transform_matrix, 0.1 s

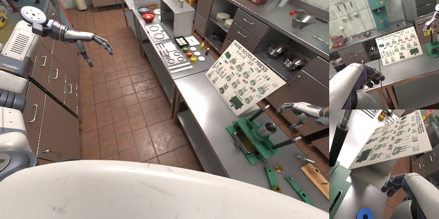R 510 -552 938, -1 0 -100, 93 37 -1, 73, tips 15 3 124, 24 91 125, 6 91 125, -10 40 66, -22 39 60. L 567 375 1143, -15 -42 -90, -59 76 -26, 90, tips 15 6 124, 20 -99 125, 4 -99 125, -12 -99 121, -28 -99 105. Base. Head 9 58. Camera 118 11 1502, 52 8 -85, 16 -99 0
right matrix: -0.368 0.930 -0.008 0.510 0.930 0.368 0.002 -0.552 0.005 -0.007 -1.000 0.938; gripper: 0.073; thumb: 0.015 0.003 0.124; index: 0.024 0.091 0.125; middle: 0.006 0.091 0.125; ring: -0.010 0.040 0.066; little: -0.022 0.039 0.060
left matrix: -0.791 -0.594 -0.145 0.567 -0.494 0.761 -0.420 0.375 0.360 -0.261 -0.896 1.143; gripper: 0.090; thumb: 0.015 0.006 0.124; index: 0.020 -0.099 0.125; middle: 0.004 -0.099 0.125; ring: -0.012 -0.099 0.121; little: -0.028 -0.099 0.105
base: 0.000 0.000 0.000
head: 0.157 1.012

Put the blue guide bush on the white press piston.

right matrix: -0.386 0.923 -0.003 0.529 0.923 0.386 -0.001 -0.563 0.000 -0.003 -1.000 0.889; thumb: 0.015 0.002 0.124; little: -0.021 0.039 0.059
left matrix: -0.791 -0.594 -0.145 0.567 -0.494 0.761 -0.421 0.375 0.360 -0.261 -0.895 1.143; index: 0.021 -0.100 0.125
head: 0.155 1.011
